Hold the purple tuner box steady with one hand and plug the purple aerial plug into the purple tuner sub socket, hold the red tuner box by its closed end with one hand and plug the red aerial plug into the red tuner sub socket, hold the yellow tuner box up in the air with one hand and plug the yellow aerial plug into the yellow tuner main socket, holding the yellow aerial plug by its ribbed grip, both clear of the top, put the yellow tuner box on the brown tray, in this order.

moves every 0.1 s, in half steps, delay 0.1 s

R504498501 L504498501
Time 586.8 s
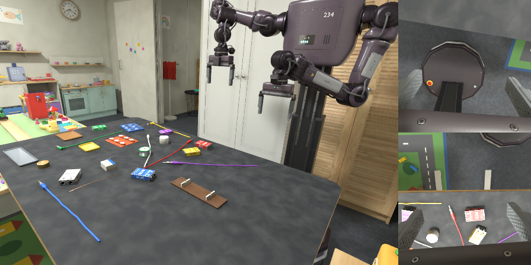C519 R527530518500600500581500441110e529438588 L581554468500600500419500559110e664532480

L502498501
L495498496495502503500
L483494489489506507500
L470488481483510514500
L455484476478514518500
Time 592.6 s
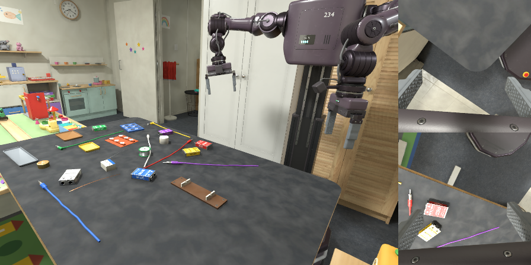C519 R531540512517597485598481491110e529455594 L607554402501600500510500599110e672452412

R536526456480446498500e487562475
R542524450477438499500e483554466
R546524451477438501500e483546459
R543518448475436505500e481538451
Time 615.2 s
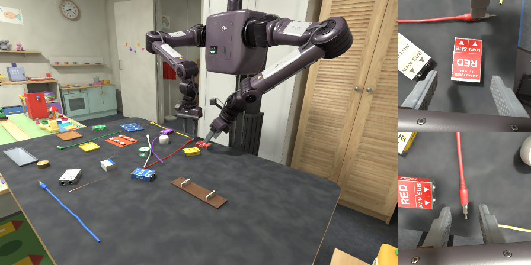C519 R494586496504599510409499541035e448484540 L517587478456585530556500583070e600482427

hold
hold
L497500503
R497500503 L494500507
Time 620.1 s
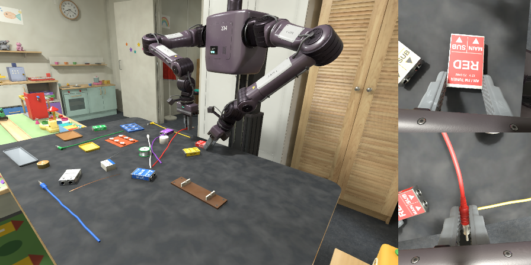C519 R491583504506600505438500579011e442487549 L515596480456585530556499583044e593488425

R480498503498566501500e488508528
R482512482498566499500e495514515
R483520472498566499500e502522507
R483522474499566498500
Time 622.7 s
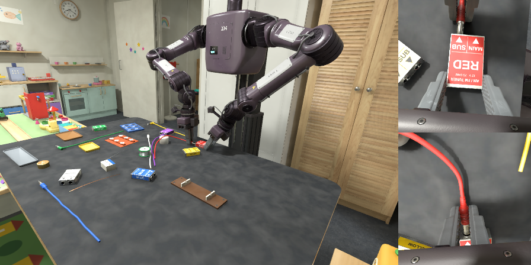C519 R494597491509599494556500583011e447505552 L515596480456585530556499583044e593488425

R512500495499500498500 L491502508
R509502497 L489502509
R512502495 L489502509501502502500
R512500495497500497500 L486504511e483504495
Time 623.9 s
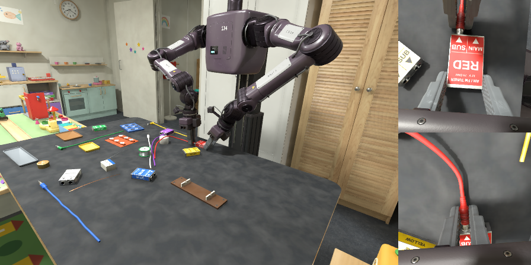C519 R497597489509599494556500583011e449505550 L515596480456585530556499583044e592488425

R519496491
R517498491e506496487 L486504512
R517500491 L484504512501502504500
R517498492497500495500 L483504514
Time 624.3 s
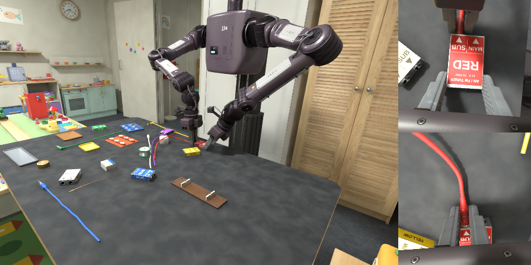C519 R498597488509599494556500583011e450505548 L515596480456585530556500583044e592488425

R517496491
R519498491 L483504514
R520500489
hold
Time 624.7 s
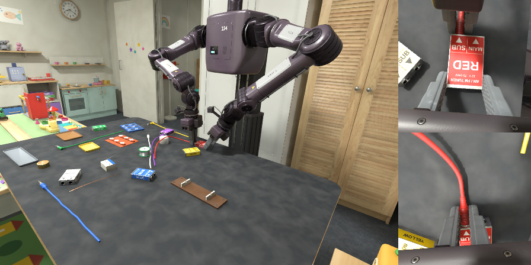C519 R498597488508600495556500583011e450505548 L515596480456585530556500583044e592488425

R519498491
R514498494 L489502509
R509498497497500497500 L494500507501500502500
R506498500 L499498504500500500500
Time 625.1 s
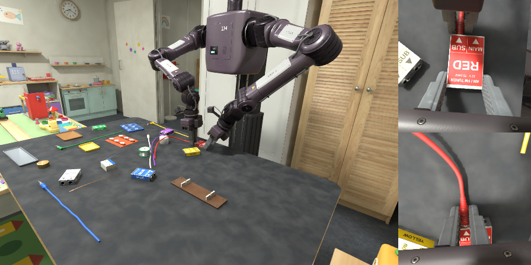C519 R498597488509599495556500583011e450505548 L515596480456585530556500583044e592488425

R502498501498500499500 L502498501
R501496502 L502498501
hold
hold
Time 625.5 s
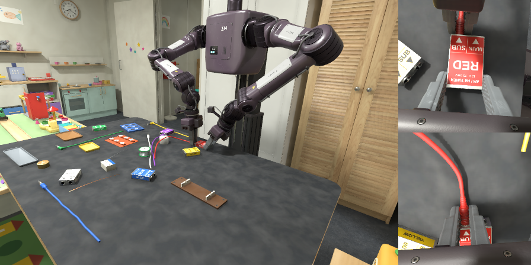C519 R499597488508599494556500583011e450505548 L515596480456585530556500583044e592488425

hold
hold
R499500504500500500517 L502500501500500500518
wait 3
R501498502
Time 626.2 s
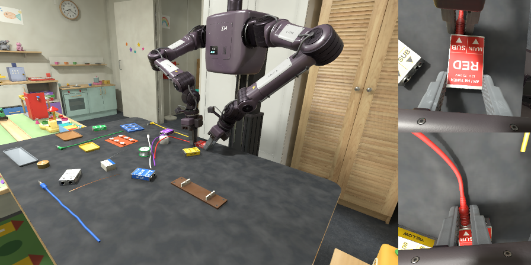C519 R498597488508599494556500583021e450505548 L516596480456585530556500583044e592488425

hold
R499498502
R496490505 L501494502
R491476510500500500507 L502488501
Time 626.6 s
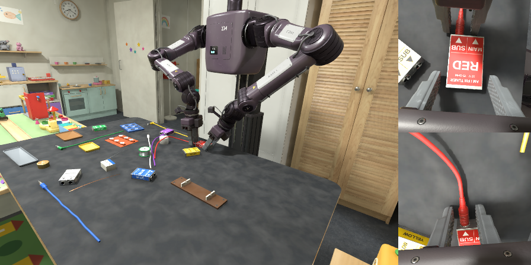C519 R498597488508599494556500583028e450504548 L516596480456585530556500583062e593488425

R480456517500506500500 L504478499
R473442527501514498500e468460522 L504468499498500499507
R461432541502524499500e459434525 L505460497496506501500
R452432555504534499500e454418534 L502458494492514500500
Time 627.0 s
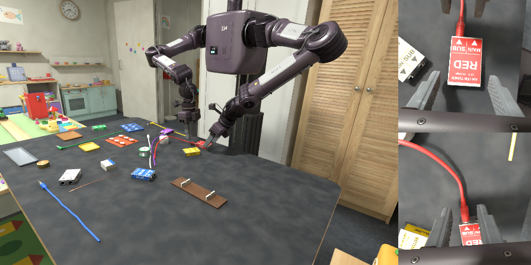C519 R494588491509599494560500580035e445499552 L516591479456585530556500583062e596485425

R443448565506542500500e457434554 L495458490484530497500
R435468572506546500500e463448568 L485460487476546495500
R432484576506550500500e468464580 L477466487473558494500
R431494578506552500500e476484589 L472472483473566494500
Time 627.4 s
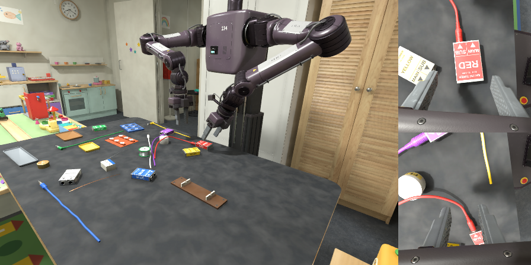C519 R482576505507600495581497558035e435484564 L515582477464589529573508568069e596481425

R430500579506552502500e482492595 L466478480475570493500
R430500579506552502500e490494597 L465484479478574491500
R431500578504554501500e498494598 L463490478479578492500
R433500578504554501500e505490595 L465496479484578491500e386478497
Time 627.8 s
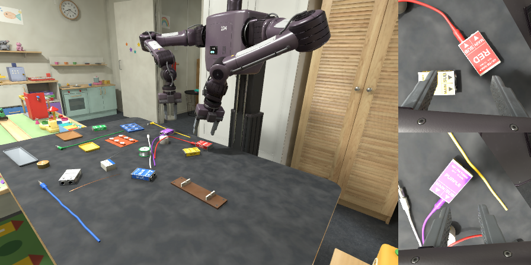C519 R466576522505600497598496521035e431481585 L508577472483595525597512519069e578478421

R433500578504554501500 L465502477489578488500e389478509
R431498578504552501500 L463506477493578488500e387484516
R431500578503550503500 L465512477497576489500e395486525
R432504576503548503500 L469518478501574488500
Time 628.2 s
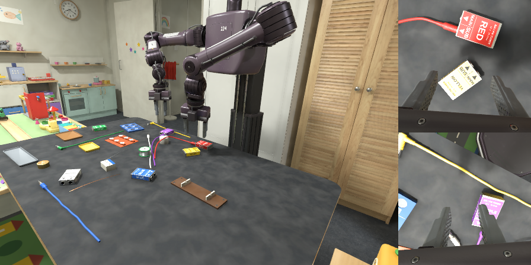C519 R451576539503600498598497479035e434479607 L500578467505598520591504459069e554474422

R435516572504546501500 L472524481506570487500
R440528570504544501500 L476528482508564488500
R452538555503534503500 L479526485507552492500
R468540536501524502500 L486520490506538493500
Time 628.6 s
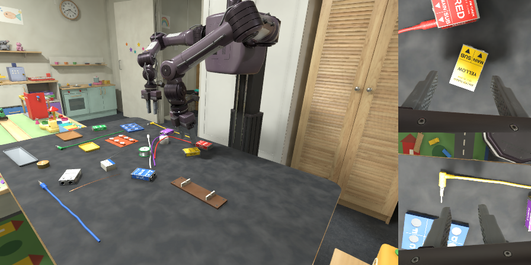C519 R436579555502600500584499446035e440479622 L493583462525596516557499418069e533474430

R483530522499516502500 L494514492504524495500
R492516512499510502500 L498508493502512499500
R498506506
L504500501500502500500
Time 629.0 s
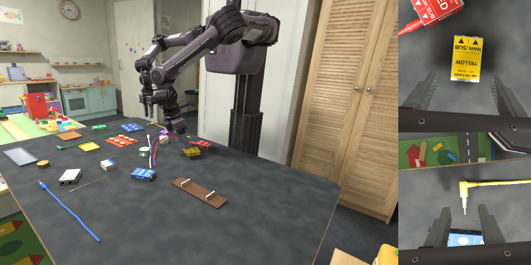C519 R430586561501600500576499435035e441480625 L490586460531594513539500408069e526475436

L504500501
hold
hold
hold
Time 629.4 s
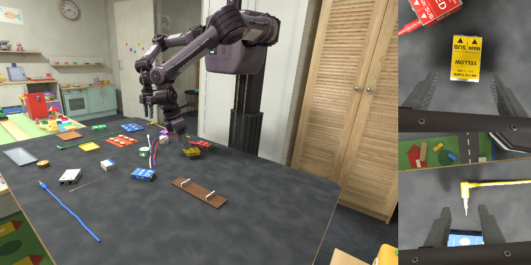C519 R430587561500600500576500435035e441481625 L490587461532594513538500407069e525475436

R503498497 L504498499
R504496495 L507498498
hold
L505500497
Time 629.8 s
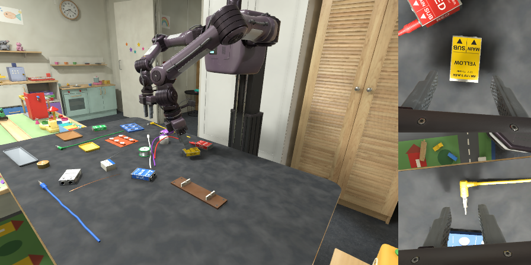C519 R430586561500600500576500435035e441481625 L490587460532594513538500407069e526475436

hold
hold
R509512505502502501494 L505512504500500500494
R512528510 L507524506
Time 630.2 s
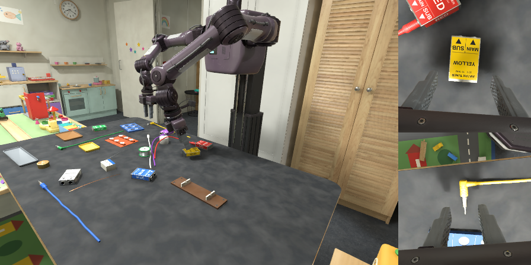C519 R430587561500600500575500434035e441481625 L490587460531594513538500407069e526475436

R512540510500502500500 L505534504500498500500
R508546507 L504538501
R505536504499502502500 L504532499
R504520501 L502518499
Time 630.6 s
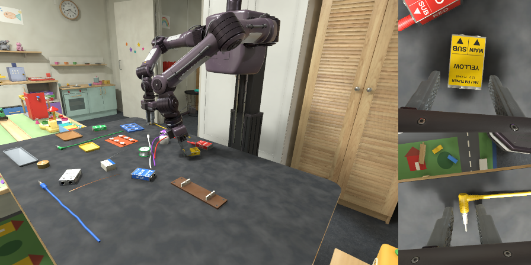C519 R432596563500600500575500433029e441484623 L491595461532594513539500408063e524480437

R504508501 L502508501
hold
hold
R502498499500500500471 L502498501499500502460
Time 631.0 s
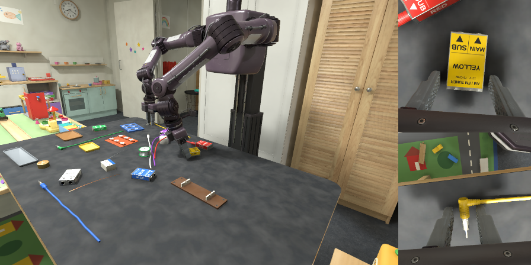C519 R432598563500600500574500433029e441485623 L491597461532594513539500408063e524482438

L502498499499500502460
L502498499500500500460
L502498499500500500460
L504498501500500500460
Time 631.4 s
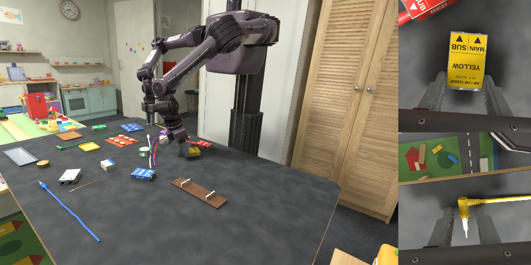C519 R432598563500600500574500433021e441485623 L491596461531594513539500408045e524482437

L504498501500500500490
L502500499500500500490
L502500499500500500490
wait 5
R502492501 L502490501
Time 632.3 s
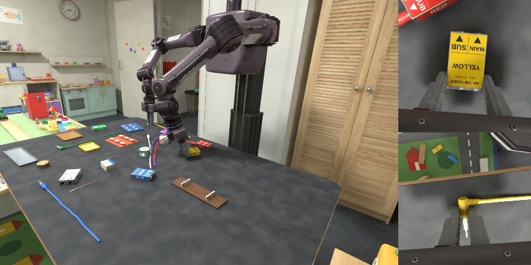C519 R432598563500600500574500433011e441485623 L491596461531594513539500408044e524482438

R502484501 L502476501
R504470499 L499454504499496502500
R506458500500498500500 L497438510499490502500
R510448495500488500500 L486430525498476501500e509466492
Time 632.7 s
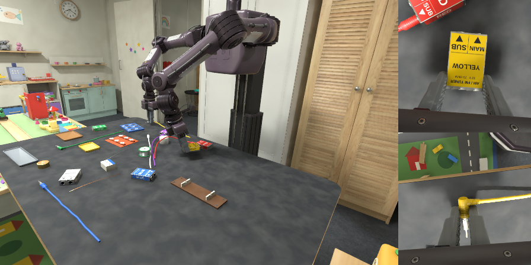C519 R432594563500600500574500433011e441484624 L491589461530594513541500409044e526478436

R518446489500478500500e499482502 L473432542495460503500e506472495
R526450483502470501500 L463442556494450505500
R533456479502462501500 L456456564496446505500
R537458475500456500500 L455468568499442504500
